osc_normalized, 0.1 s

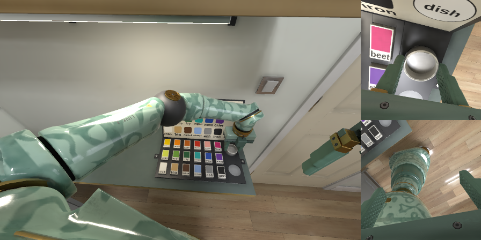R 294 -186 346, 0 0 -100, 0 -100 0, 110. L 513 -46 37, 0 -1 -100, 35 -94 1, 49. Base. Head 24 46. Camera 112 33 565, 63 28 -72, 41 -91 0

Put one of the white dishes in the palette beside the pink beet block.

[0.000, 0.000, 0.000, 0.000, 0.000, 0.000, -1.00, -0.003, 0.001, -0.010, 0.000, 0.000, 0.000, 0.29, 0.000, 0.000, 0.000, 0.000, 0.000]
